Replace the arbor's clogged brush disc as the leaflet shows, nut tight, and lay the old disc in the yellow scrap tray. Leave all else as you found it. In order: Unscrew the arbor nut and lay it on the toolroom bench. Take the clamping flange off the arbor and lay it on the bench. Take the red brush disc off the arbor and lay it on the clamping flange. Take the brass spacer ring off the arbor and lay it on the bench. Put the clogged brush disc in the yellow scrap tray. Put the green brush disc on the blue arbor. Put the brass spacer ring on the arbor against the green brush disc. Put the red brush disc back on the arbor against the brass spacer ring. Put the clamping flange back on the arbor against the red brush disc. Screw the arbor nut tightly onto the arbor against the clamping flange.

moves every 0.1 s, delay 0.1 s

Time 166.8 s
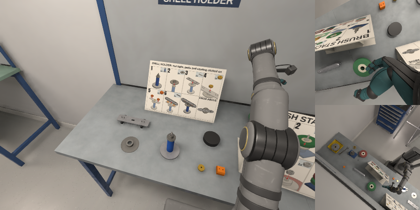C543 R619585364594531514469595496056t513505604i518574605m504574605e558567291 E516543

B503532500
B503528500
B502523500
B501518500
B501512500
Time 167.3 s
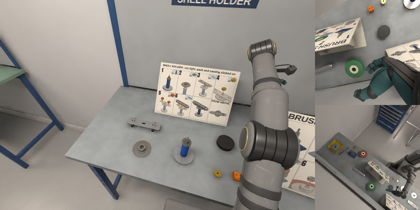C543 R619585364594531514469595496056t513505604i518574605m504574605e558567291 E516543

B501508500
hold
hold
hold
hold
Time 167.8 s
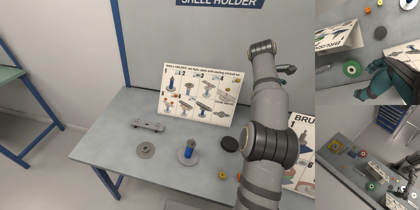C543 R619585364594531514469595496056t513505604i518574605m504574605e558567291 E516543

hold
R510517505t500505500i500497500m500497500
R520534509t500506500i500495500m500495500
R528549513i500495500
R529552514t500504500i500498500m500499500
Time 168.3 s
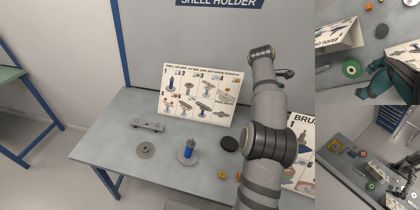C543 R623592366594531514469595496049t513509604i518570605m504570605e559568292 E516543

R528552514t501512500i500494500m500497500
R527551512t500503500i500498500m500499500
R525549508t500498500m500498500
R521548503i500502500
R517545497i500501500
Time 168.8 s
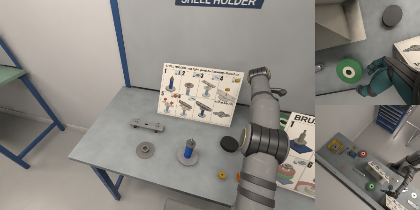C543 R635614371594531513469595496041t513514604i518567605m504568605e565577298 E516543

R513544493
R511542490
R509540489500500500500
R506528491
R503514495
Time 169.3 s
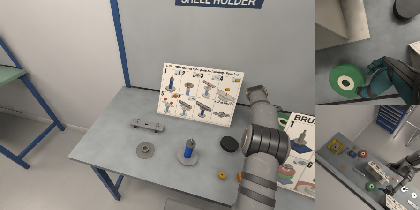C543 R640633368594531513469595496043t513512604i518567605m504568605e567579298 E516543

hold
hold
R502515500
R505528500
R509532500
R512523501
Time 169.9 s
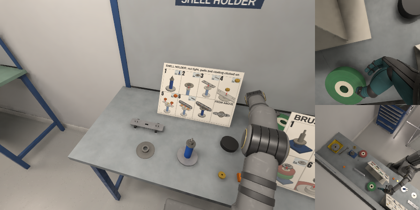C543 R641639367594531513469595496043t513511604i518567605m504568605e567580299 E516543

R515512502
R517506502
R518503502
R519501502
R519500503
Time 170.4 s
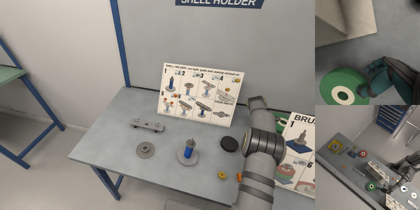C543 R647646368594531513469595495043t513511604i518567605m504568605e571587301 E516543

R517499502
R512499502
hold
R502500500
hold
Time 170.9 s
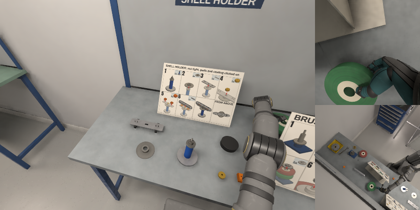C543 R653646369594531513469595495043t513511604i518567605m504568605e575593302 E516543

hold
R500499500500500499500t500503500i500497500m500498500
R500500500500500498500t500508500i500492500m500492500
Rt500512500i500488500m500488500
R501500500501500498500t500511500i500488500m500488500
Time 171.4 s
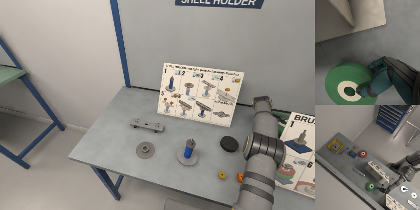C543 R653646369594530513470595496038t513514604i518564605m504565605e575593302 E516543

R501499500501500498500t500501500i500499500m500501500
R501500500501500497500t501507498i500496498m500501499
R501499500500500496500t502517495i500490496m500497498
R500498500501500494500t502522492i499484495m500492497
R500495500502500488500t502520493
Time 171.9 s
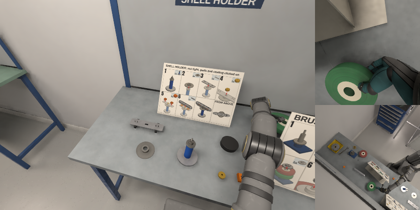C543 R654646369595527514474596496025t513522604i518559605m504560605e574592302 E516543

R499490500503500483500t502522492i499482494m500490497
R499479500502500484500
R498466500502500488500t502523492
R497453501i500483495
R495444504500500497500
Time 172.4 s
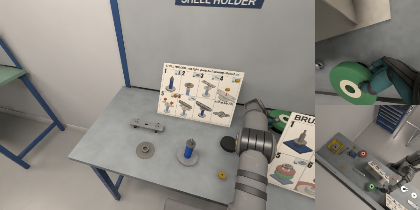C543 R654640369599508514492600499022t513522604i517557604m503557604e567587303 E516543

R493437507
R491434507
R487434505
R482435502
R474439498
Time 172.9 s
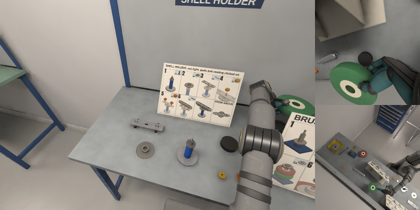C543 R650614371599506514494600499022t513522604i518557605m503557604e566581300 E516543

R467442493
R462444490
R463448489t501524491i499484495m500493498
R474463492
R487481495
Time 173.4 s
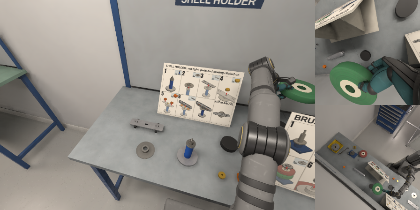C543 R636589369599506515494600499022t513522604i517557605m503557604e560571295 E516543

hold
hold
hold
B500499500
B500496500
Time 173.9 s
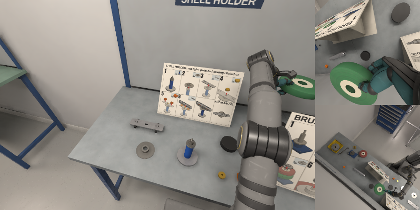C543 R633584368599506514494600499022t512522604i517557605m503557604e558569294 E516543

B499492500
B498486500
R502499499501500499500 B498481500
B498476500
B497472500
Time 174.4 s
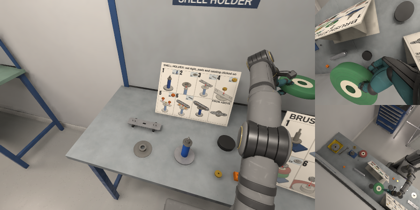C543 R633584368599506514494600499022t512522604i517557605m503557604e558569293 E516543

B497467500
B496463500
B496459500
B495454500
B495450501
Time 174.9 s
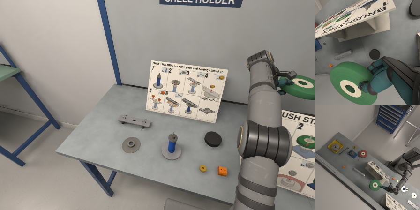C543 R633584368599505514495600500022t512522604i517557605m503557604e558569293 E516543

B495446501
B495443500
B494439500
B493436500
B493433500
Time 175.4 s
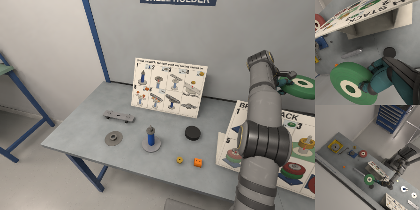C543 R633584368599505514495600500022t512522604i517557605m503557604e558569293 E516543

B493430500
B493427501
B493425501
B492423500
R500499500 B492422500
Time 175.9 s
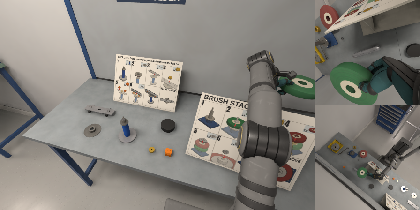C543 R633584368599505514495600500022t512522604i517557605m503557604e558569293 E516543

B492420500
B492419500
B492418500
Rt502525491m501494499 B492418501
B492418501
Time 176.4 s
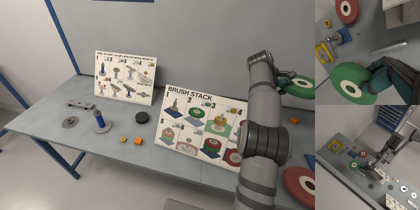C543 R633584368599505514495600500022t512522604i517557605m503557604e558569293 E516543

B492418500
B492418500
B492419500
B492420500
B492421500
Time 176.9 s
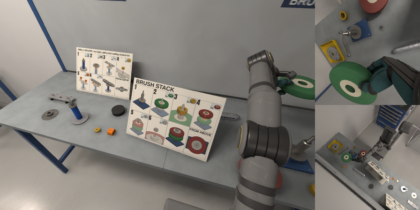C543 R633584368599505514495600500022t512523604i517557605m504558605e558569293 E516543

B492422501
B492424501
B493427500
B493430500
B493432500
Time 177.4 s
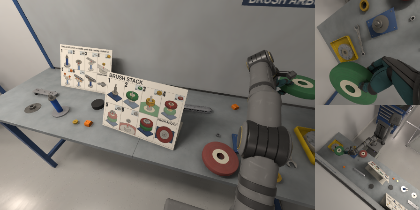C543 R633584368599505514495600500022t512523604i517557605m504558605e558569294 E516543

B493434501
B494437500
B494441500
B495445500
B495449500
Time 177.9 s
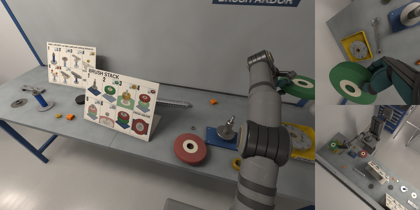C543 R633585368599505514495600500022t512523604i517557605m504558605e557569293 E516543

B495452500
B495456500
B496461501
B497466500
B497470500
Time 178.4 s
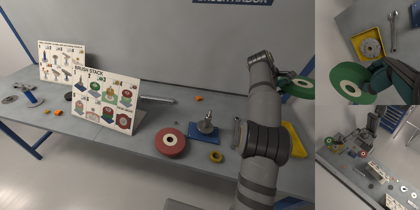C543 R633585368599505514495600500022t512523604i517557605m504558605e557569294 E516543

B498474500
B498479500
B498484500
B499489500
B500494500
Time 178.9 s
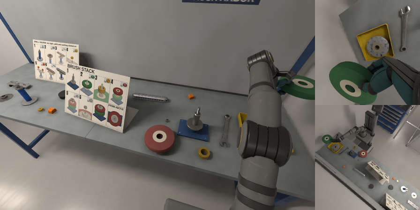C543 R633585368599505514495600500022t512523604i517557605m504558605e557569293 E516543

hold
hold
hold
hold
hold
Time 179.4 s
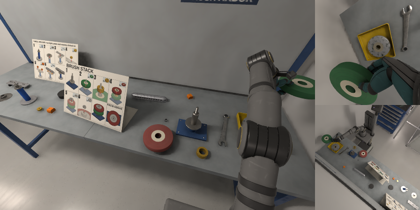C543 R633584368599505514495600500022t512523604i517557605m504558605e558569293 E516543

R476502496500493500500
R452506491499485501500
R431508487499479501500
R428509485498478502500
R429510486498478502500
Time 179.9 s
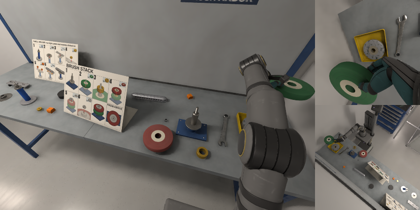C543 R620586366596506528494600498022t512523604i517557605m504558605e551559283 E516543

R429510487498478502500
R429510487498478502500
R430510488498479502500
R431510488498479502500
R432510489499480502500
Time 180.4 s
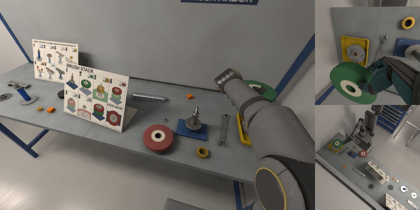C543 R589591361581510557493600493022t512523604i517557605m504558605e545550262 E516543

R434512489499481502500
R437514490499482501500
R440517491498484501500
R442518491498485501500t503524490i500484495m500492497
R443520491499486502500
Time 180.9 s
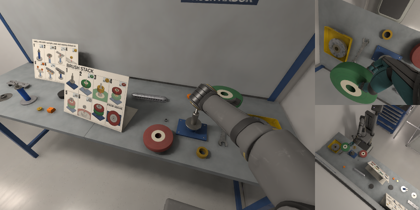C543 R559597357562513578493599489022t512523604i517557605m504558605e545549251 E516543

R447519492499487501500
R463513494500491501500
hold
hold
R501499501
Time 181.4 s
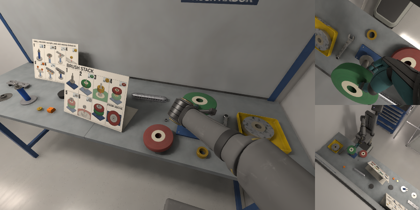C543 R540604354548515586493599486022t512523604i517557605m504558604e544549249 E516543

hold
hold
R501502501501500501500
R502507502502500502500
R502517503
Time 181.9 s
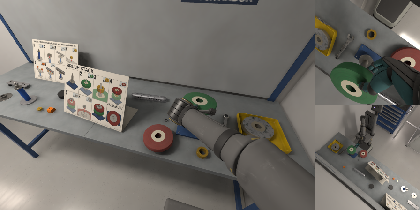C543 R539604355548515586493599487022t512523604i517557605m504558604e544549250 E516543

R502526503502500501500
R501532502
R501533501
R501528500501500500500
R501523499
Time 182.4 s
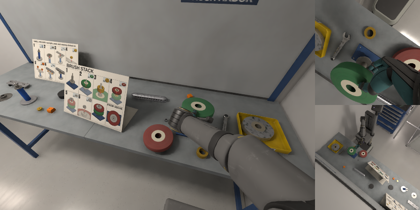C543 R540616356548514587491599488022t512523604i517557605m504558604e543549255 E516543

R501519500
R501520500t504524490m500493498
R500524500
R501528500
R501530500
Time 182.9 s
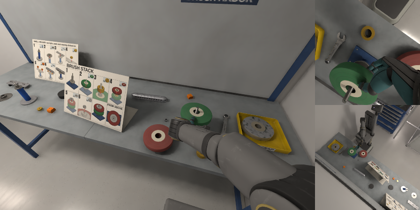C543 R540625356548514587491599489022t512523604i517557605m503558605e542550259 E516543

R501530500
R501525500
R501519501
R501510500
hold
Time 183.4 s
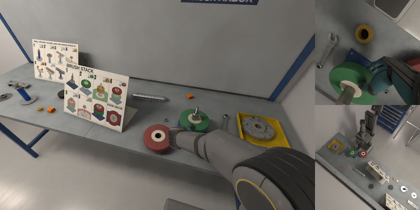C543 R540637355548514587491599489022t513523603i517558605m503559605e539551266 E516543

hold
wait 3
R502499501
R503499501
hold
hold
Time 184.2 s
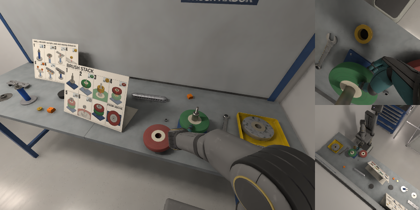C543 R540637355548514587491599489022t513523603i517558605m503559605e539552266 E516543

hold
R502500501499500500500t502512497i500491498m500495499
R502500501498500500500t501500500i500499500m500499500
Rt500499500i500501500m500501500
R502500501498500500500t500499500i500501500m500502500
R501500500498500500500t500499500i500502500m500502500
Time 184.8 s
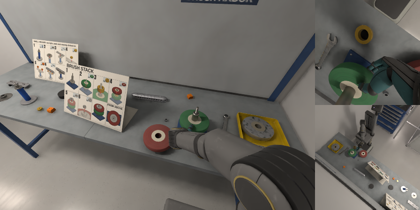C543 R540638355548515587491599487026t513522604i518560606m503560605e539552266 E516543

R499500497497500500500t500498500i500502500m500502500
R494499489t500490500i500508499m500508499
R490499480t500490501i500508500m500508500
R487499475499502501500i500505500m500505500
R489497474498506502500i500501500m500500501
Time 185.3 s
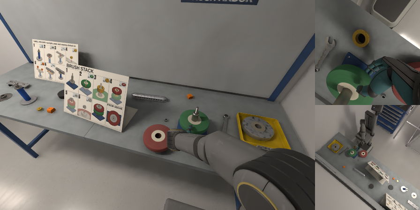C543 R538638351548517586492598485043t512513604i518568605m503569605e539551264 E516543

R494494479496516506500i500499500m500499500
R499491483493525509500
R503489487491532513500
R504489489490535514500
R506489490490536515500
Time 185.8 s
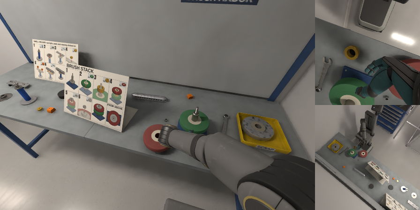C543 R536635342568530567476595482044t512511604i518568605m503568605e539550261 E516543

R507490491490536515500
R509491492491536516500
R510492493492536516500
R510494494492535517500
R511494495493535517500
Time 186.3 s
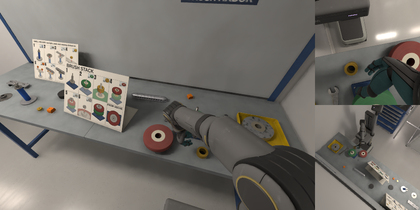C543 R540632337582554519447584491044t512511604i518568605m503568605e540551266 E516543

R512496496494535518500
R513496496495535518500
R514498496496535519500
R514499496497534519500
R515500497498534519500
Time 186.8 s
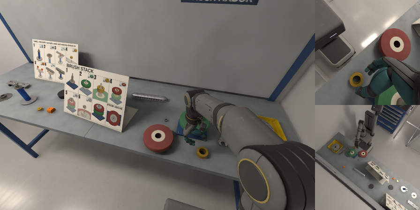C543 R544631333562574475428567518044t512511604i518568605m503568605e543552270 E516543

R516501497499534519500
R516502497500534520500
R517503497501534520500
R517504498502534520500
R517505498503534520500
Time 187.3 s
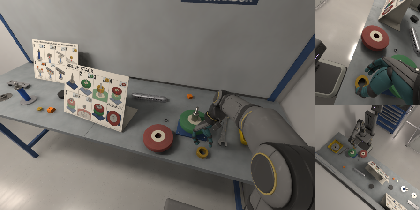C543 R549632331519586453430546555044t512511604i518568605m503568605e548552269 E516543

R517507499505534520500
R517508498507534519500
R518509499508534519500
R517510499508534518500
R517511500510534518500
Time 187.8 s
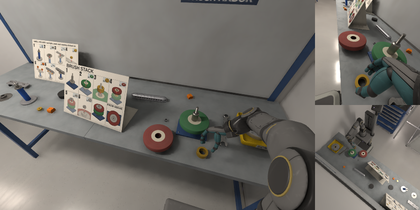C543 R554635331470588463458522588044t512511604i518568605m503568605e552551265 E516543

R517513499511534517500
R517514500512534517500
R516514500511532515500
R511510500508523510500
R506505500504512505500
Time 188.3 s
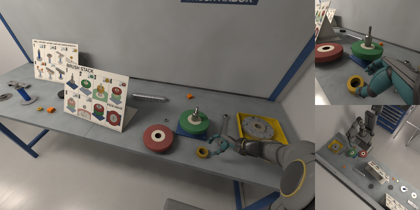C543 R560641332439579500503502600044t512511604i518568605m503568605e554551262 E516543

hold
hold
R500500501
R499501501t500497500i500503500m500503500
R497504501500500498500t500492500i500508500m500508500
R494509500500500497500t500488500i500512500m500512500
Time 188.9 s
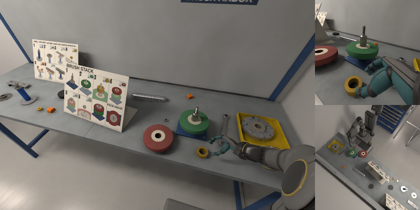C543 R561642332438578506509500600047t512510605i518569605m503570605e555551262 E516543

R491512500500500496500
R490514500499501497500
R489515501
R488516501i500501500
R487516502
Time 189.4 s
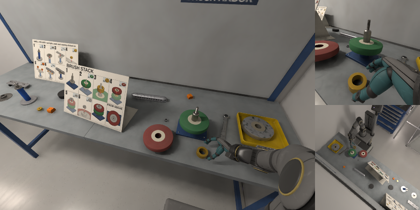C543 R557647332441581506510500599069t512499605i518580606m503580605e554551263 E516543

R487516502
R491511501
R496506501
hold
hold
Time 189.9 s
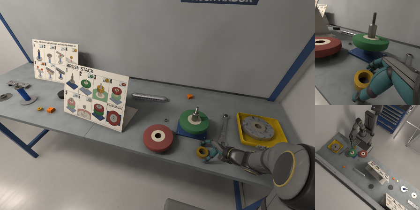C543 R552652333441581506510500599070t512498604i518581606m503580605e555552266 E516543

hold
Rt500506500i500495500m500494500
R501500500500500501500t500511500i500490500m500489500
Rt500512500i500489500m500488500
R501500500501500502500t500511500i500489500m500489500
R501500500501500502500t500504500i500496500m500495500
R501500500500500503500t501500500i500500499m500499500
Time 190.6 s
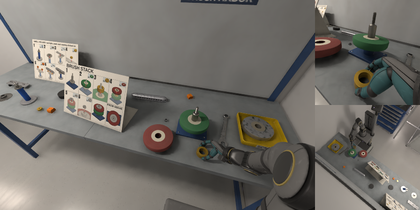C543 R552652333440580506510500599047t512510605i518569606m503569605e555552267 E516543

Rt500507499i500497499m500498499
R501498500500500502500t501513499i500493500m500496499
R501491500t501517498i500490500m500494499
R501481500
R500465503500501501500t501517497i499489498m501492498
